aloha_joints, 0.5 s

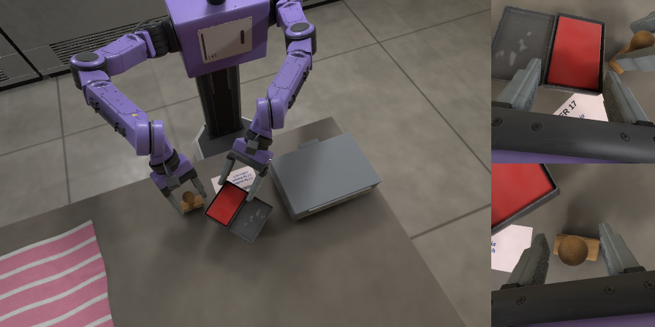R joints 120 46 69 74 83 80 -15, 676 -288 50, 47 15 -87, 31 -95 0, 62. L joints 106 -8 84 37 99 55 -24, 696 -165 75, 48 -61 -63, -79 -62 0, 75. Torso joints 746. Camera 977 -234 768, -43 15 -89, 35 93 -2
[1.850, -0.142, 1.468, 0.641, 1.721, 0.958, -0.412, 0.80, 2.102, 0.803, 1.201, 1.289, 1.445, 1.393, -0.257, 0.66, 0.746]

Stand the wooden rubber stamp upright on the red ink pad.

[1.852, -0.130, 1.470, 0.663, 1.721, 0.956, -0.410, 0.69, 2.097, 0.800, 1.201, 1.284, 1.446, 1.388, -0.258, 0.29, 0.746]
